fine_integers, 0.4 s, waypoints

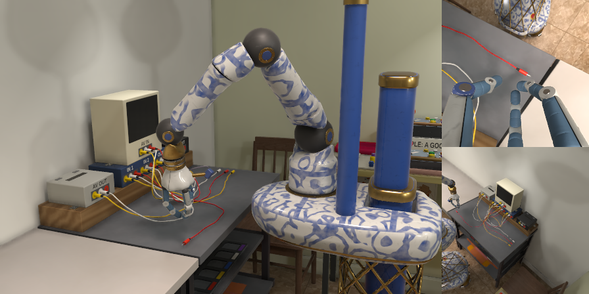R 386 217 94, -2 -18 -98, 8 98 -18, 22, tips 0 -34 147, 10 6 147, -10 6 147. Base. Camera -211 1329 608, 38 -89 -25, -92 -39 -2
38607,21749,9432,-1325,-31172,2789,2201,0,-3419,14665,998,572,14671,-971,582,14675,0,0,0

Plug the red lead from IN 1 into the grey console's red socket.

38496,22230,6602,-918,-31209,2796,2156,0,-3430,14693,977,640,14617,-966,569,14677,15,0,-3
